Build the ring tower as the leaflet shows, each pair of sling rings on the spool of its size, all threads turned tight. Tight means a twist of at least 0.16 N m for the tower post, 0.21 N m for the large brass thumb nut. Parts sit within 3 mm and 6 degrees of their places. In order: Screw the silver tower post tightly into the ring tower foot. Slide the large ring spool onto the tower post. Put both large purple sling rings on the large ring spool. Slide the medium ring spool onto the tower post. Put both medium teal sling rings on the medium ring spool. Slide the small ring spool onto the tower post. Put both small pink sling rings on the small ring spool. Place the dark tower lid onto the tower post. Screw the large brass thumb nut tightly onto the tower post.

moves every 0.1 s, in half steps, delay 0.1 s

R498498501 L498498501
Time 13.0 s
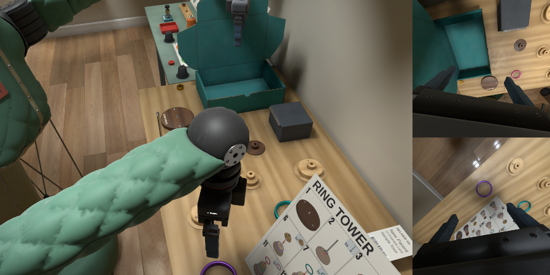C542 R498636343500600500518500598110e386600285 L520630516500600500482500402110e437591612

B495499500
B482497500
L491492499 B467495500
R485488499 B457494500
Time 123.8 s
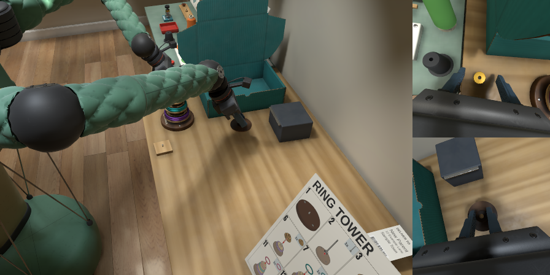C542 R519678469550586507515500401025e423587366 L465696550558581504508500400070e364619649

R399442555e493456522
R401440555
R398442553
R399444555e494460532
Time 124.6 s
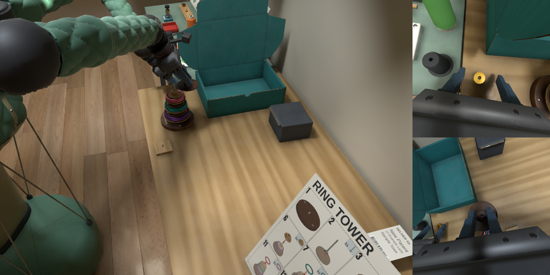C542 R476655493550586507515499401025e418563374 L465696550558581504508500400070e365619648

R457508524
R477524512
R491518503
hold
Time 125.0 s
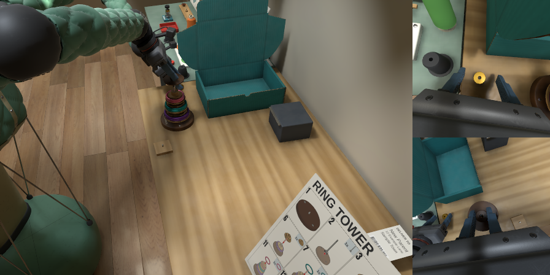C542 R466656499549587507515499401025e418562379 L465696550558581504508500400070e365620648

hold
hold
hold
hold
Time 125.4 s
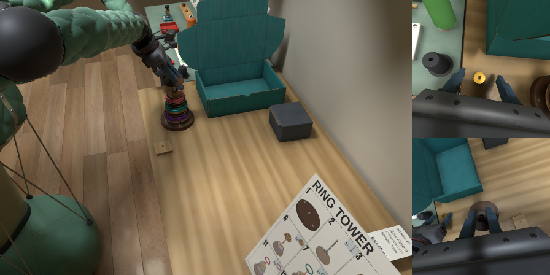C542 R466657499549587507515499401025e418562379 L465696550558581504508500400070e365620648

R497500499
R497504499
R497506499
R497504499
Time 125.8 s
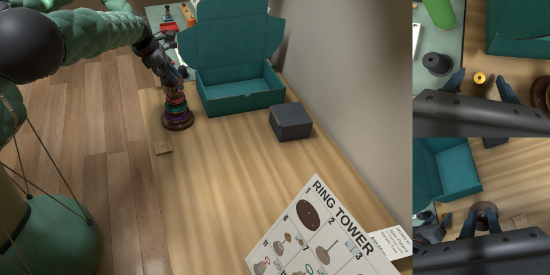C542 R466658499549587507515499401025e418563379 L465696550558581504508500400070e365620648

R497504499
R497506499
R497506499
R497504499
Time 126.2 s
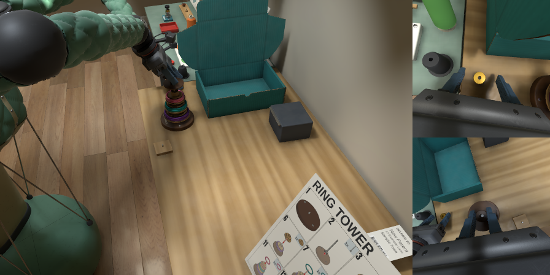C542 R466660500549587507515499401025e419564380 L465696550558581504508500400070e365620648

hold
hold
hold
R499512498 L496506499500500500472
R499526498503500501500 L496516499
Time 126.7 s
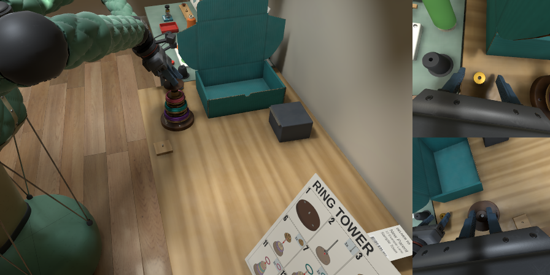C542 R466661500549587507515499401025e419564380 L465696550558581504508500400070e365620648

R497526499e510520511 L497518499
R497518497e508516512 L497512499
R497506499 L496504501
hold
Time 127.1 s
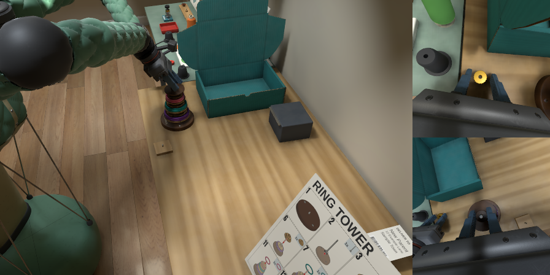C542 R466666500549587508515500401025e420567380 L465700550558581504508500400042e365620648

hold
R497498497500502500524 L499496498500500500460
L499498498500500500460
R497496499 L499498498502500499460
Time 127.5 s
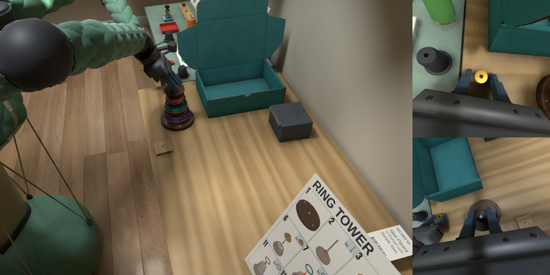C542 R466666499549587508515500401025e421568380 L465700550558581504508500400041e365620648

hold
hold
L497498499
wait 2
R490476497
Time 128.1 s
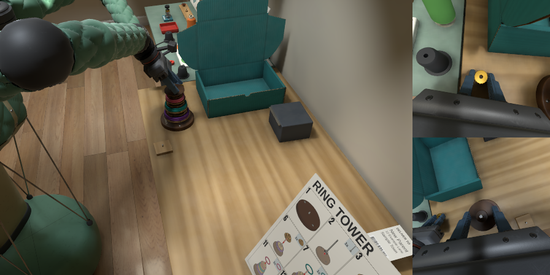C542 R466666499549587508515500401049e421568380 L465700550559581505508500400029e366620648

R479456495
R463446486
R453452474e483470481
R457466456 L497498499500500500500
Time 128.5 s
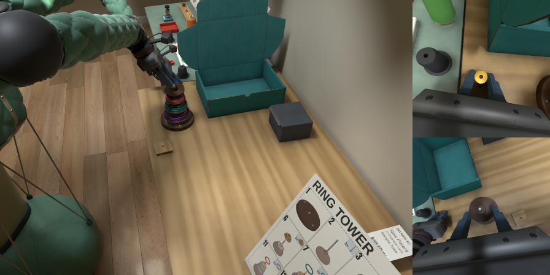C542 R461658497549587508515500401049e418563378 L465700550559581505508500400029e366620648

R467488437 L497494497
R484512419498500501500 L496476489
R496528404e485516429 L496456476500498500500
R499536394e481522418 L490440455497494499500
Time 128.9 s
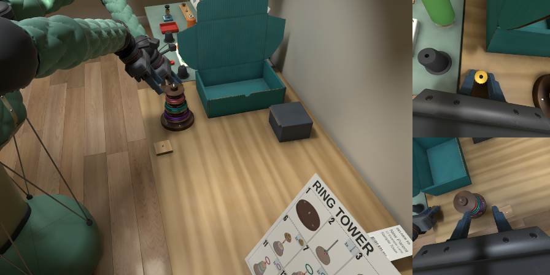C542 R455658483549587507515500401049e414560365 L465698549558581505508500400029e366620648

R496536387e476526409 L483428434499490498500
R491532386e470526409 L486418431500486500500
R490528387e463524407 L489404434500480500500
R489528391e462528412 L493396443500474500500
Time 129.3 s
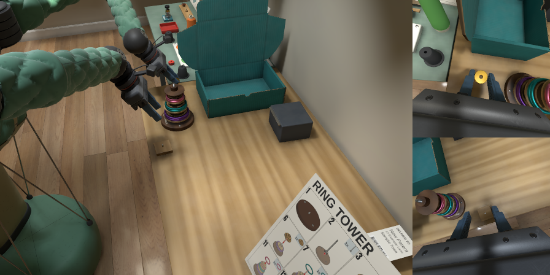C542 R455666458549587507515500401049e407563345 L462682536558581509517499401029e375618644

R492528399e463528420 L497396450500472500500
R494526411e464526430 L504404446501470502500
R494522424e467524444 L511418435503470501500
R496516442e477520459 L519442428502472499500
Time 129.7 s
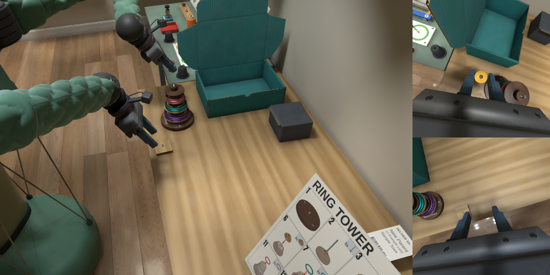C542 R454672438549587507515500401049e397568326 L462661524554581521537499407029e393610634

R496510459e483514470 L523462422500472500500
R495504479e493508487 L523478426500476500500
L517492435499482498500
L510506452499490498500
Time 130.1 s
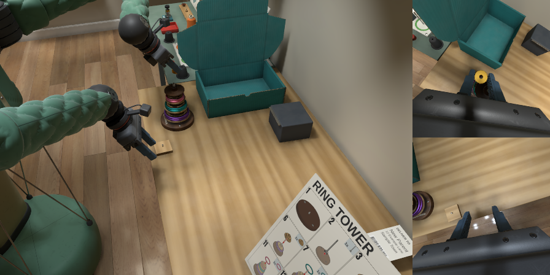C542 R453674430549587507515500401049e392570319 L468655508549581531554500416029e414604616

L506518468
L503512484
hold
hold
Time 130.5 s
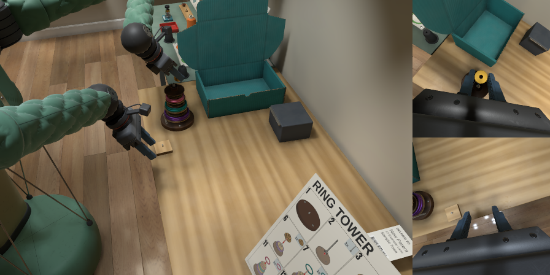C542 R453674431549587507515500401049e392570319 L469658503549581533556499417029e421605608

L497498497
R499498498 Le506496492
hold
hold
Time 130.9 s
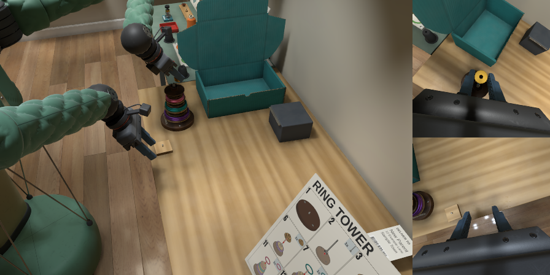C542 R453674431549587507515500401049e392570319 L469658502549581533556499417029e422604608

R499498498
hold
L497496499
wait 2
L495496498
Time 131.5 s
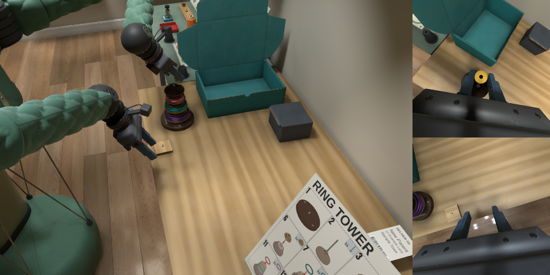C542 R454674430549587507515500401049e392570319 L469658502549581532556499417029e421604608

L492496496
L492498494
L491498493
L491498493
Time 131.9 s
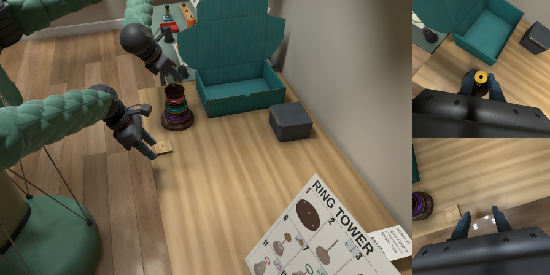C542 R454674431549587507515500401049e392570319 L468658502549581532556499417029e422604608

L489498493
L489498493
L489498493
L492498494
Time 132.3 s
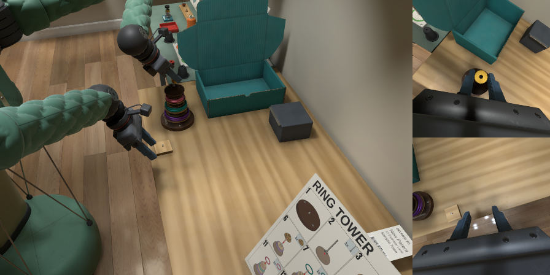C542 R454674430549587507515500401049e392570319 L467658501549581532556499417029e422604607

L492498494
L492500494
L494502496
L497504499
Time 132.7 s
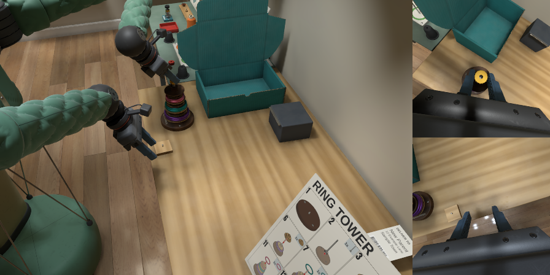C542 R454674430549587507515500401049e392570319 L465659500549581532556499417029e423604606

L497504499
L497504499
L497506499
L497502499
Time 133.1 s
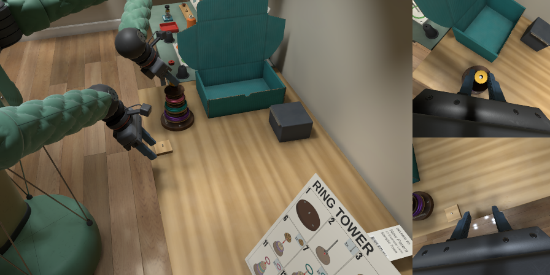C542 R453674430549587507515500401049e393570319 L465660500549581532556499417029e423605606

hold
hold
L499498498500512500500
L499498498502526499500
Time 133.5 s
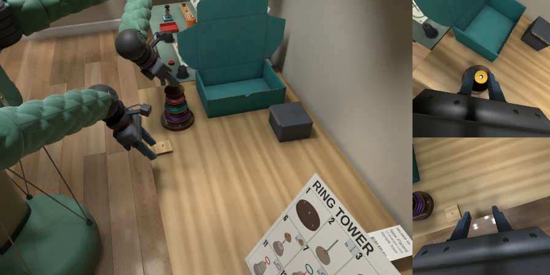C542 R454674430549587507515500401049e393570319 L465661500549581532555500417029e423605606

L499498498499540498500
L499498498500548500500
L499498498500552500500
R497498499 L499498498500554500500
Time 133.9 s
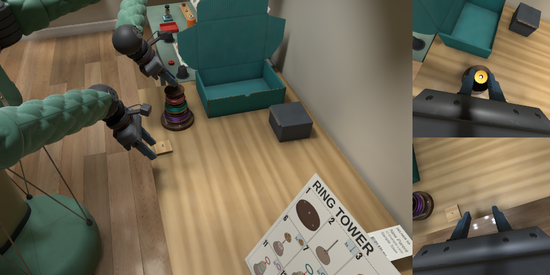C542 R453674431549587507515500401049e393570319 L465661499556581516528500404029e417606613

L499498496500554500500e453506546
L499498496500552500500
L501498496500552500500
L499498496500552500500
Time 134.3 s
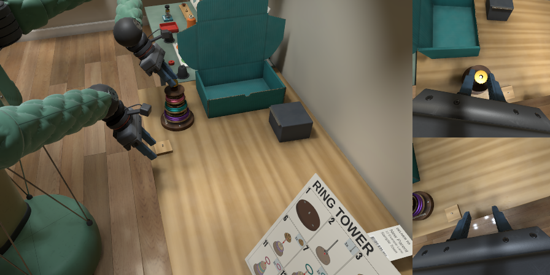C542 R453674431549587507515500401049e393570319 L465661499558581493489499401029e406607624

L499498496500552500500
L499498496499552498500
L499498496499554498500
L499498496500550500500e473498518
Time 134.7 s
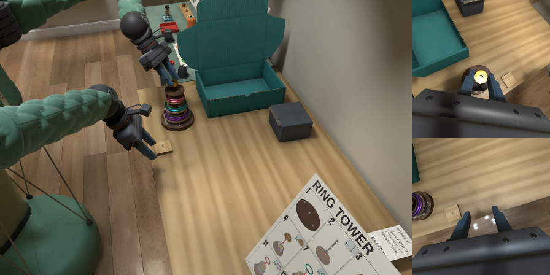C542 R453674431549587507515500401049e393570319 L465661499551581471452499412029e396609632

L499498496500542500500
L499498496500532500500
L499498496499518498500
hold
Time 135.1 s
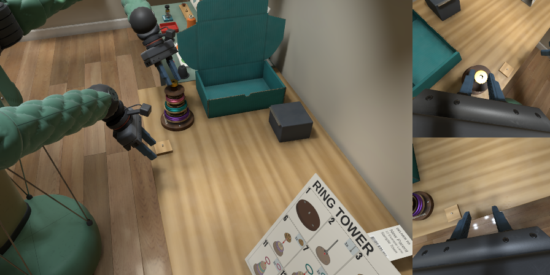C542 R453674431549587507515500401049e392571318 L465661498541581458429499429029e390609636

hold
L499498496500500500520
hold
hold
L499498498
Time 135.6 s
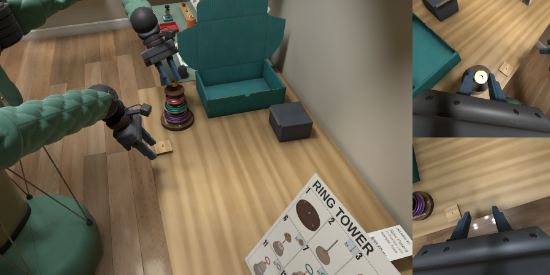C542 R453674431549587507515500401049e392571318 L465661498541581457428499430041e390609636

L497498499503496503500
L498500501520484520500
L498504501537470540500
L496504499545458556500
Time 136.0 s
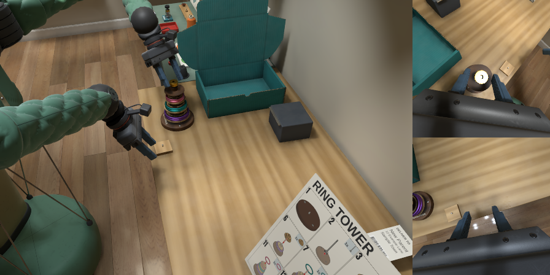C542 R453674431549587507515500401049e392571318 L465662498537585464432499427049e394608633

L492502501542446564500e606454403
L492496501526428550500e575464424
L492494501512412528500e541482456
L492496503504402511500e520492478
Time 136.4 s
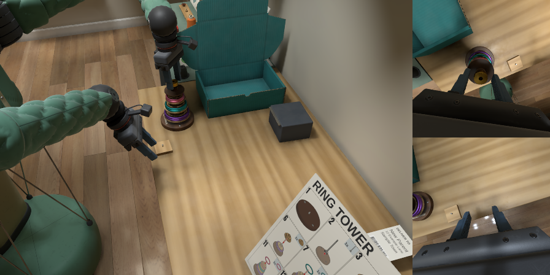C542 R454674430549587507515500401049e393570319 L465663499505600498468499405049e413598617

L496494501501396504500e512496487
L497496497501398502500
L499498496500400500500e509500490
L499498498500398500500
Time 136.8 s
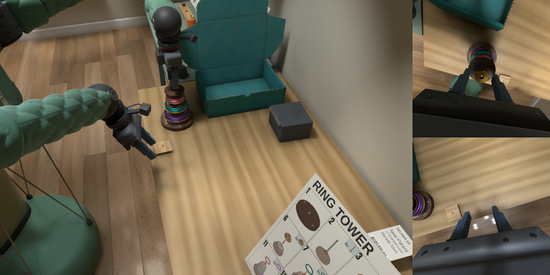C542 R453674431549587507515500401049e393570319 L464663499500600501541501409049e415597614

L497496499500400500500e506494492
L497498499500400500500
L497496499500396500500
L497496499500398500500e507496491
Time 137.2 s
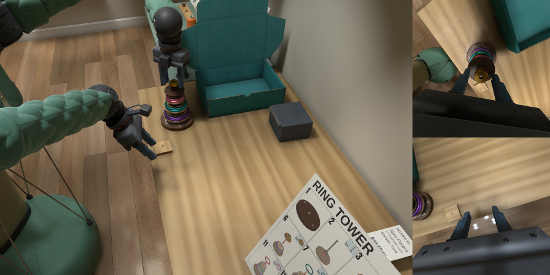C542 R453674431549587507515500401049e392570319 L464663499499600500593501463049e415596614

L497496499502400499500
L497496497502400499500e506494494
L497498497500398500500
L497496499500398500500e504494494
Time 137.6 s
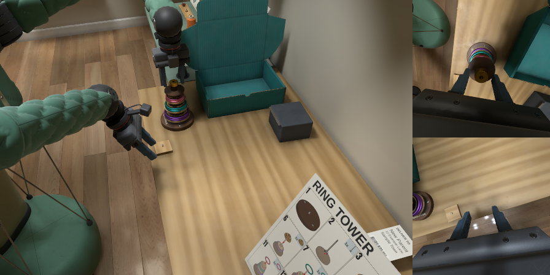C542 R453674431549587507515500401049e393570319 L464663499499600500593501538049e415594614

L497496499500398500500
L497496499501398497500
L497498499502398499500e506496494
L497498499500400500500
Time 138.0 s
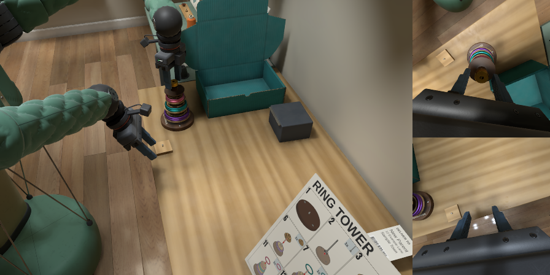C542 R453674431549587507515500401049e393570319 L464663499500600500539501592049e414593614

L499496498500398500500e506490492
L497496499500398500500
L497496499500398500500
L497498499500400500500e507496491
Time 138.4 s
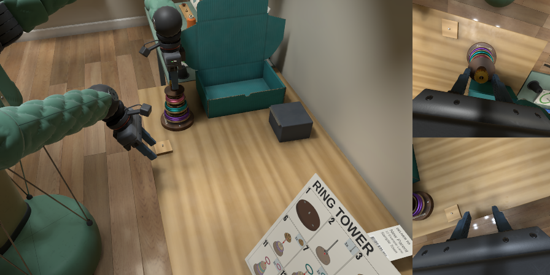C542 R453674431549587507515500401049e393570319 L464663499500600499465501594049e414591614

L499496498500402500500
L499496498502416499500
L497496499502434499500e507494491
L497496499500464500500
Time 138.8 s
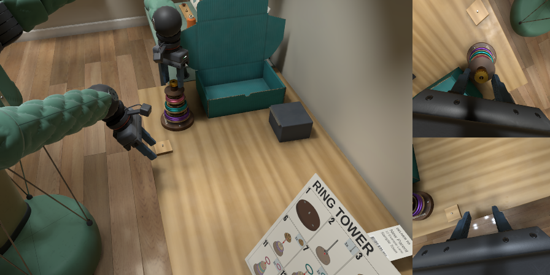C542 R453674431549587507515500401049e393570319 L464663499500600499413501548049e414590614

hold
hold
L497498499500500500470
hold
hold
